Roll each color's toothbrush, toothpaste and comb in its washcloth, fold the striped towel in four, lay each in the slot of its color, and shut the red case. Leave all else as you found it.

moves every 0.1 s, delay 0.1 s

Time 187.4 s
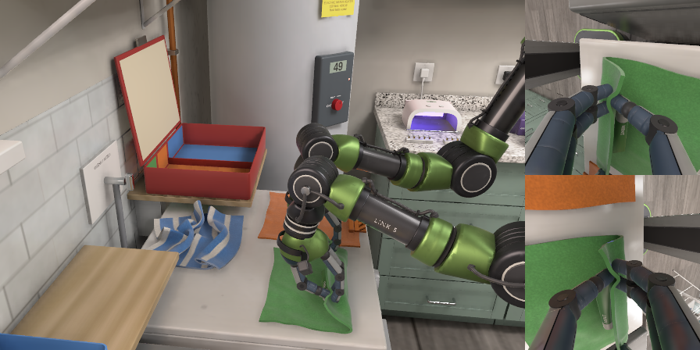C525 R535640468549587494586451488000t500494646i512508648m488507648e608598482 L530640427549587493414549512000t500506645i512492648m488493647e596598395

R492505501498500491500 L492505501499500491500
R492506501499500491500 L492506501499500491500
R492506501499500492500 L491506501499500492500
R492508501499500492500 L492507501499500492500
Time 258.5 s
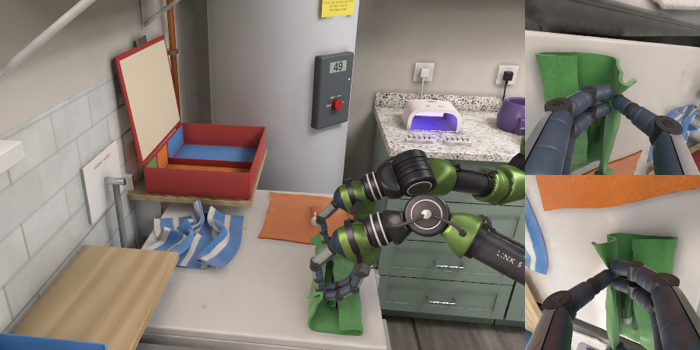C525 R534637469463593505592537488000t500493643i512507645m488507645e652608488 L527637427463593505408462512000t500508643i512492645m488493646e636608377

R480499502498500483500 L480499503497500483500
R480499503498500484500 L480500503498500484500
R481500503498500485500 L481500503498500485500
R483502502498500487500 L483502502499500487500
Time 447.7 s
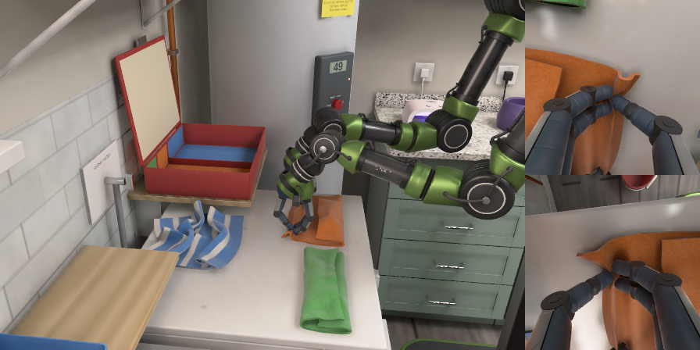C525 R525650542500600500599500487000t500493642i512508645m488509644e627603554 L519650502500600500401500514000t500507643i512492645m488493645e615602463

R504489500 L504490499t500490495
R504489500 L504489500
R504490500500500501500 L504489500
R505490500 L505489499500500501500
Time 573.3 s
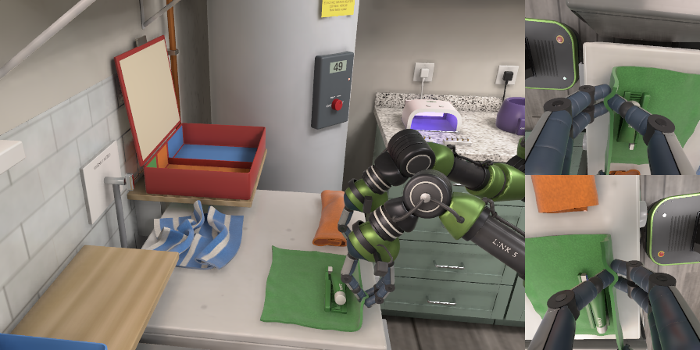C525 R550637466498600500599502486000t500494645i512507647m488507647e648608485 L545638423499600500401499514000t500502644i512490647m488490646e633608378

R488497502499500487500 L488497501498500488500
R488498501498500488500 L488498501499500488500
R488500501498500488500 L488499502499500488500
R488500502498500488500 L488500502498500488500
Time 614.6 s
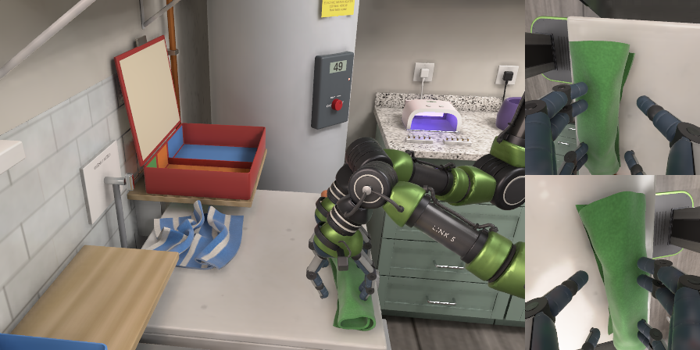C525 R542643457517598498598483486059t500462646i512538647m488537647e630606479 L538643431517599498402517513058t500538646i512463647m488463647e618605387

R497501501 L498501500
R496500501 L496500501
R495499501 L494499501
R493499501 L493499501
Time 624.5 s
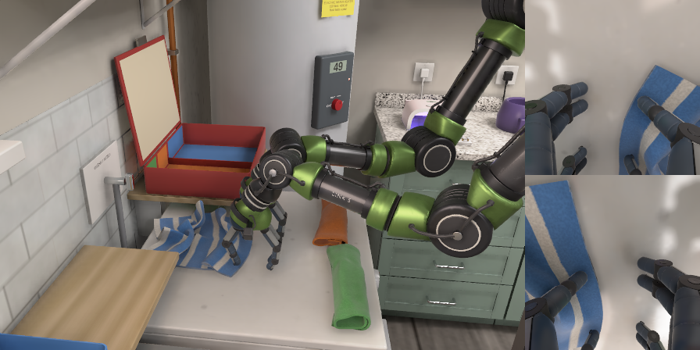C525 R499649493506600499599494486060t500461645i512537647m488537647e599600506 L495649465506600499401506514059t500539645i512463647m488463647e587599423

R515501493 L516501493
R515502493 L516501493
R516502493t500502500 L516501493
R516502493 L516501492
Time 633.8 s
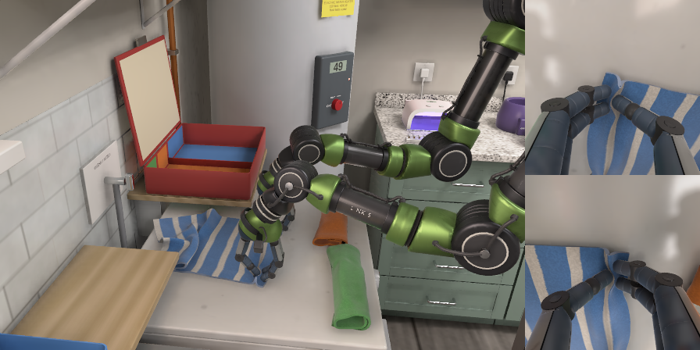C525 R507649503500600500599500487000t500492643i512509644m488509645e609604511 L498650455500600500401500514000t500508642i512490645m488491644e594603417

R499484499501501503500 L505483498501500503500
R500482498500501504500 L505481498501500504500
R500480498500500504500 L505480498501500504500
R501479498500500505500 L504479498500500504500
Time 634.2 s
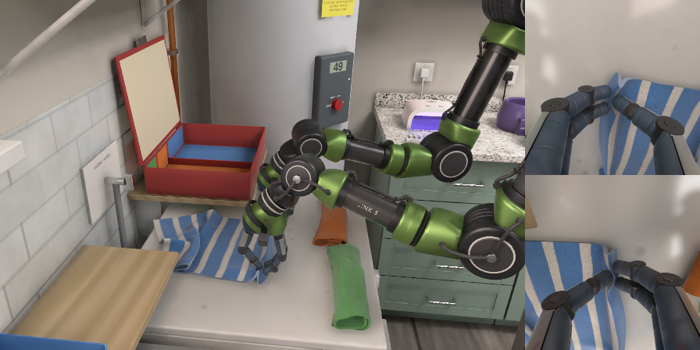C525 R506644503496600501599504486000t500492643i512509644m488509645e610604510 L499644455496600501401496514000t500508642i512490645m488491644e597604416

R501477498501500505500 L503477497500499504500
R502476497501501505500i500492498 L503476497500499505500
R502474497501501506500 L503474496501499506500
R502472496501501506500i500492497 L503472496501499507500
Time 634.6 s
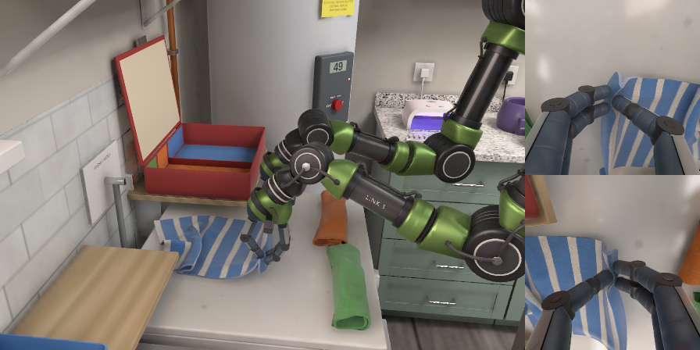C525 R506635502490599502598511486000t500492643i512508645m488509645e612605510 L500635454490599501401490513000t500508642i512490645m488491644e599604415

R503471496501501507500t500511496m500491497 L502471495501499507500
R503469495501501507500 L502469495501499507500
R503469496501502507500t500511495i500492497 L502469495501499507500
R503469496501502508500i500491496m500490496 L503469496501498508500
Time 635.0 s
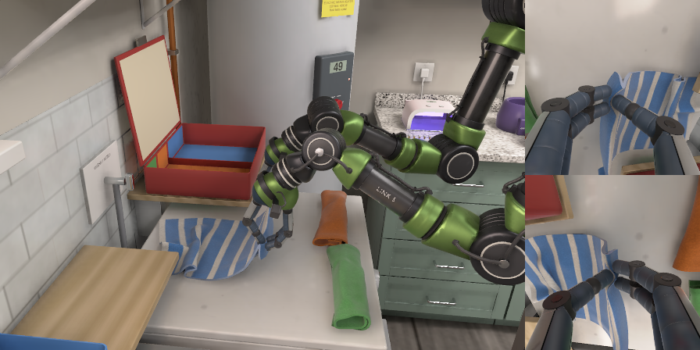C525 R506625501481598503597519484000t500492644i512508645m488509645e613605510 L500625452481598503402481511000t500508642i512491645m488491644e601605415

R503469496502501508500t500511494 L503469496500498508500
R504469496502501508500 L503468496500498508500
R503467497502501508500 L503467496500499509500
R503467497501501509500 L503467497501499509500
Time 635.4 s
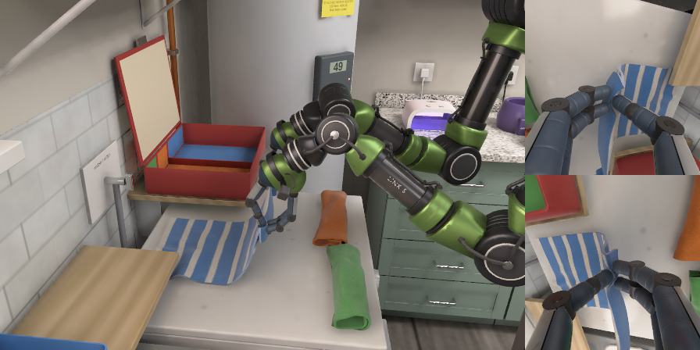C525 R507614500472596506594529483000t500492643i512508645m488508645e615605509 L501614451472596503405471509000t500508642i512491644m488491644e602605414

R503466497501501510500 L503466497501499510500
R503465497502501510500 L503466497501499510500
R504465497502502510500 L504465497501499511500
R504465497502501510500 L504465497501499511500
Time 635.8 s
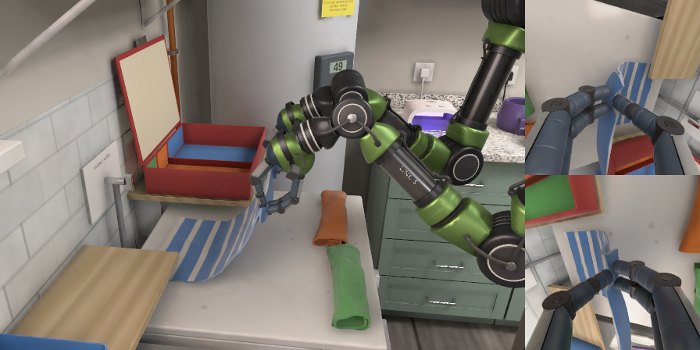C525 R507602499461592508590540483000t500492643i512508645m488508645e615605508 L501602450460592504409460508000t500508643i512491644m488491644e604606414

R504465497502501510500 L504465497501498510500
R503466498502501510500 L503466497501498509500
R503466498502501509500 L503466498500499509500
R503467498502501509500 L503467498500499509500
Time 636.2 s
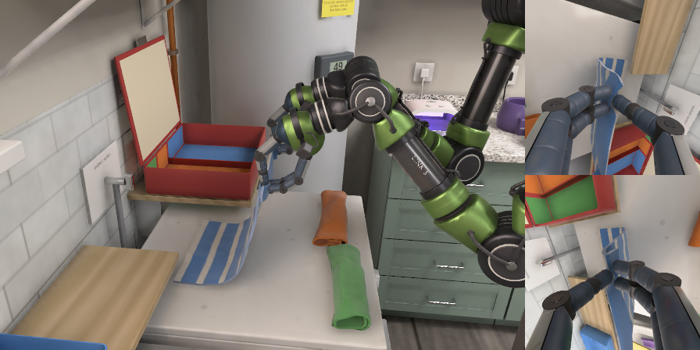C525 R508590498450586510584551483000t500492643i512508645m488508645e615605507 L502590449450586504414449506000t500508643i512491644m488491644e604605414

R503467498502501508500 L503467499500499508500
R503468498502501507500 L503468499501499507500
R503468498502501507500 L503468498500499507500
R503469499501500507500 L503468498500500507500
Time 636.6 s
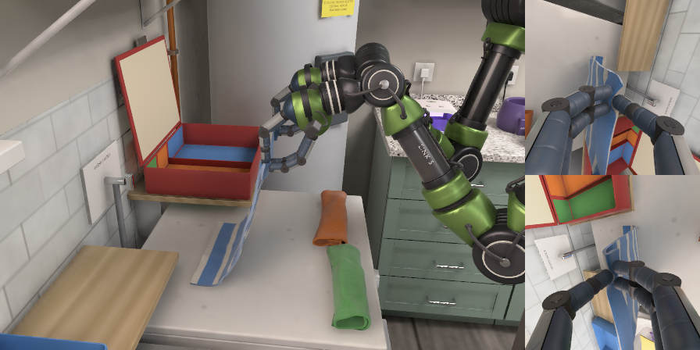C525 R509579497443581513579559483000t500492643i512508645m488508645e613604506 L502579449442581504419442505000t500508643i512491644m488491644e602605416

R503468499501500507500 L503469498500500507500
R504469499501500506500 L504469499501500507500
R504469499502501506500 L504469499501499507500
R503470499502501506500 L503469499500499506500
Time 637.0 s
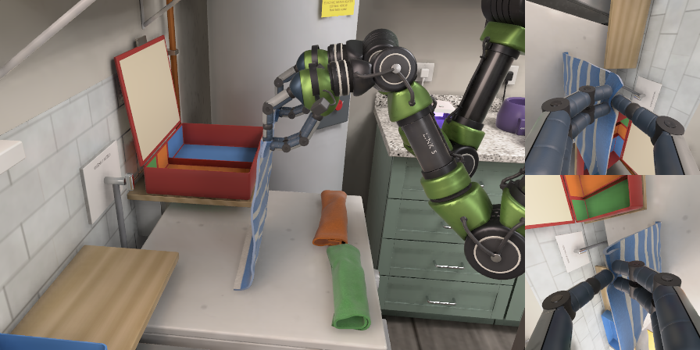C525 R509568497437576514574565484000t500492643i512508645m488508645e609603504 L503568448435576504424435504000t500509643i512491644m488491644e599604418

R503470499501501506500 L503470499500499506500
R503470499501500505500 L503470499500500505500
R503472499501500505500 L503472500500500505500
R503480500 L503480500
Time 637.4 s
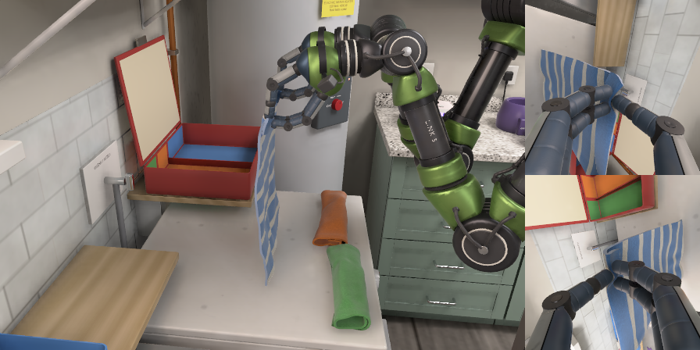C525 R510557496432572516570570484000t500492643i512508645m488508645e605601501 L503557448430572504428430504000t500509643i512491644m488491644e595602421

L502490500
hold
R501499500
hold
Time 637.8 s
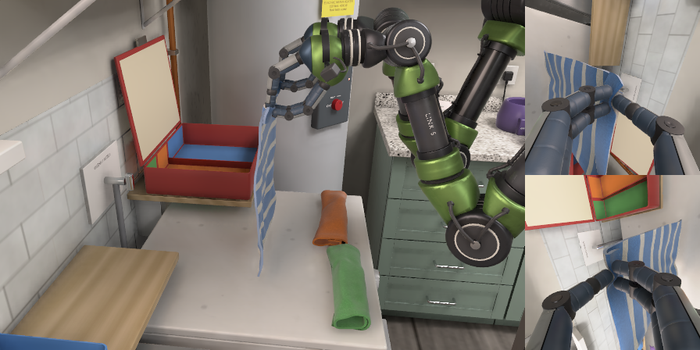C525 R510555496431571516569571485000t500492643i512508645m488508645e603601501 L504555448430571503429429504000t500509643i512491644m488491644e593601422

hold
hold
hold
hold
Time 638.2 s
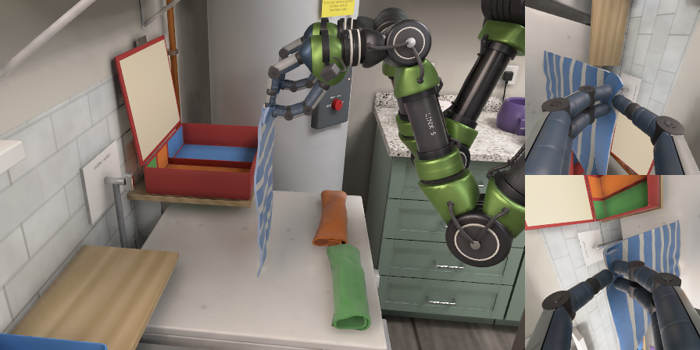C525 R510555496431571516569571485000t500492643i512508645m488508645e603601501 L503555448429571503429429504000t500509643i512491644m488491644e593601422

hold
hold
hold
hold
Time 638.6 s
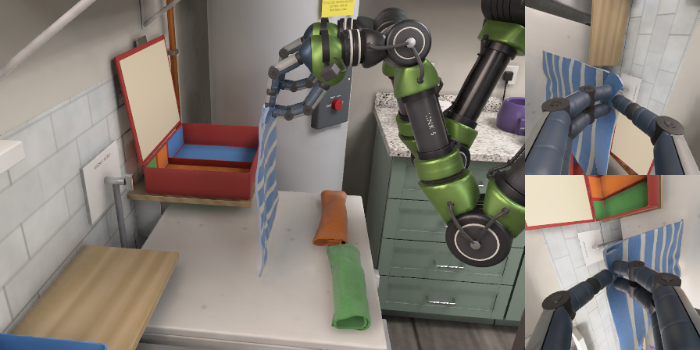C525 R510555496431571516569571485000t500492643i512508645m488508645e603601501 L503555448429571503429429504000t500509643i512491644m488491644e593601422

hold
hold
hold
hold
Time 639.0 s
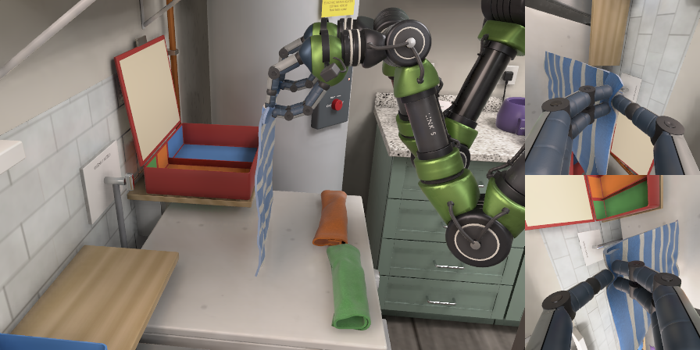C525 R510555496431571516569571485000t500492643i512508645m488508645e603601501 L503555448430571503429429504000t500509643i512491644m488491644e593601422

hold
hold
hold
hold
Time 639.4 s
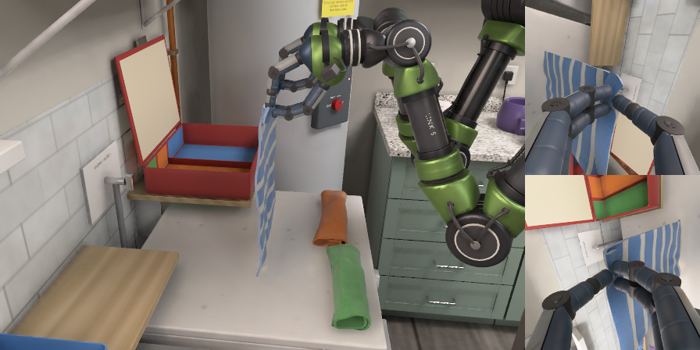C525 R510555496431571516569571485000t500492643i512508645m488508645e603601501 L503555448430571503429429504000t500509643i512491644m488491644e593601422

hold
hold
hold
hold
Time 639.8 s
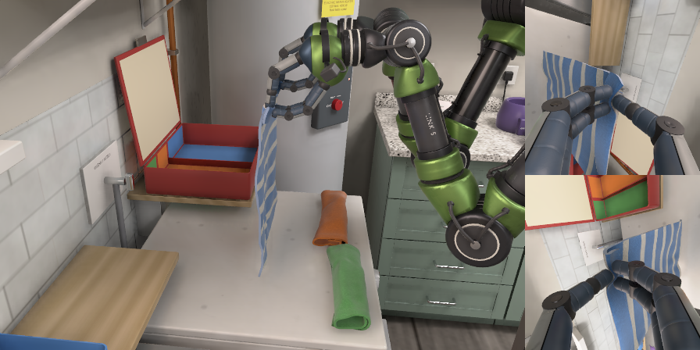C525 R510555496431571516569571485000t500492643i512508645m488508645e603601501 L503555448430571503429429504000t500509643i512491644m488491644e593601422

hold
hold
hold
hold
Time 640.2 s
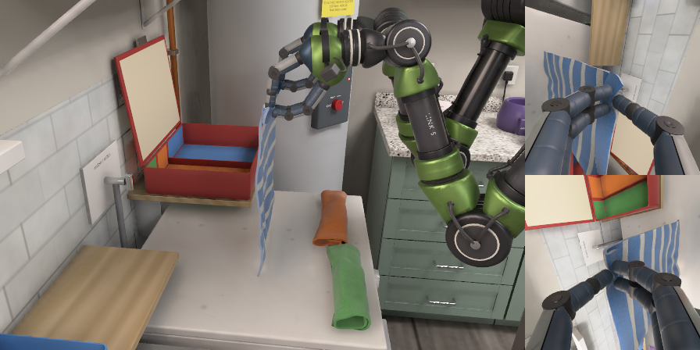C525 R510555496431571516569571485000t500492643i512508645m488508645e603601501 L503555448430571503429429504000t500509643i512491644m488491644e593601422

hold
hold
hold
hold
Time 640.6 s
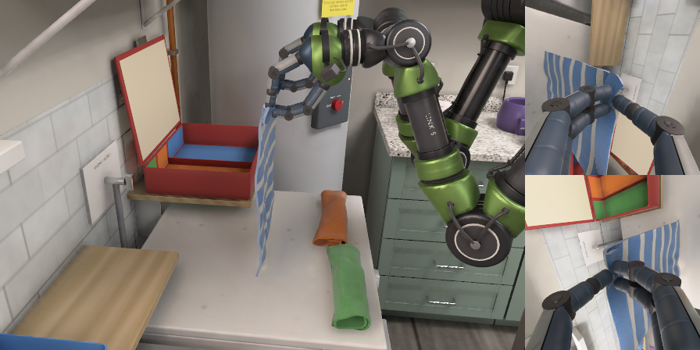C525 R510555496431571516569571485000t500492643i512508645m488508645e603601501 L503555448430571503429429504000t500509643i512491644m488491644e593601422

hold
hold
hold
hold
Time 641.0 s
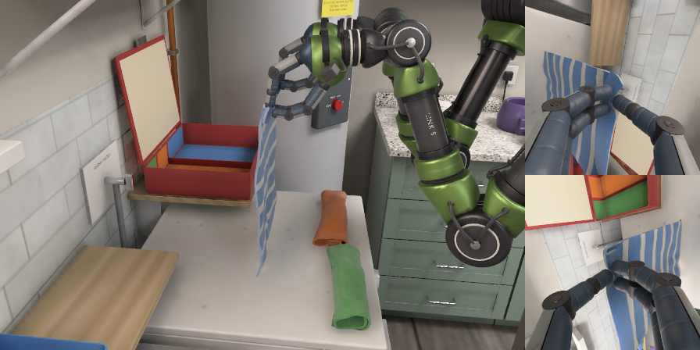C525 R510555496431571516569571485000t500492643i512508645m488508645e603601501 L503555448430571503429429504000t500509643i512491644m488491644e593601422

hold
R510503498 L510503498
R518506496 L518506496
R523509495 L523509494
R523508495 L522509494
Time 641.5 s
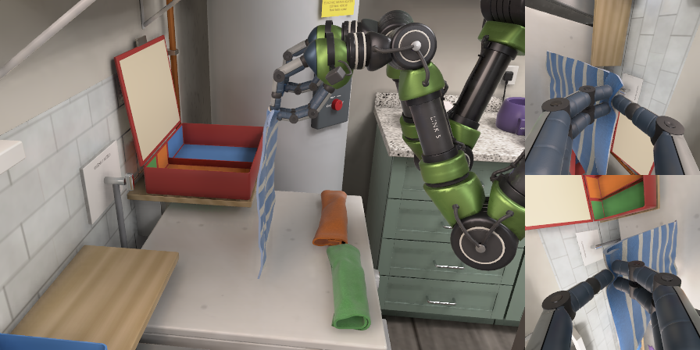C525 R514557495431571516569571485000t500492643i512508645m488508645e608602501 L508557447429571504429429504000t500509643i512491644m488491644e598603420

R520509495 L519509495
R516509495 L516509496
R512509496 L513509496
R510509497 L510509496
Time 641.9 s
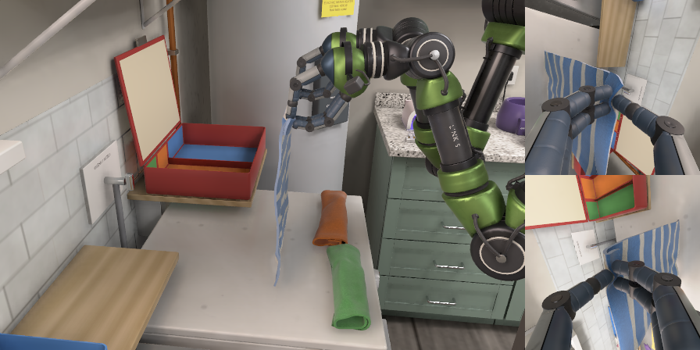C525 R520560494431571516569571485000t500492643i512508645m488508645e614605503 L514560445429571504429429504000t500509643i512491644m488491644e604605417

R508508497 L508508497
R506508497 L506507497
R503507497 L502507498
R499507498 L499507497
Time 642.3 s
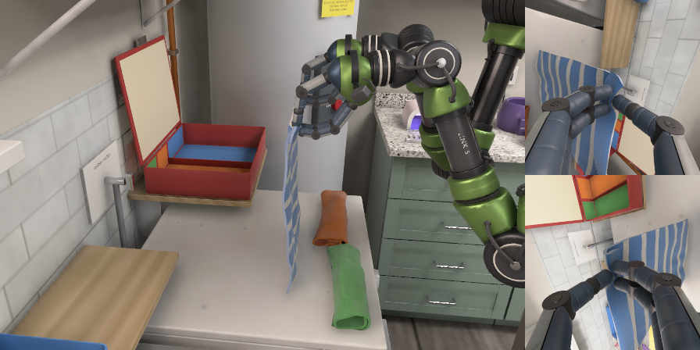C525 R522563493431571516569571485000t500492643i512508645m488508645e618606504 L515563444429571504429429504000t500509643i512491644m488491644e608606414

R495507498 L495507498
R493506499 L493506498
R491505499 L491506499
R490505500 L490506499
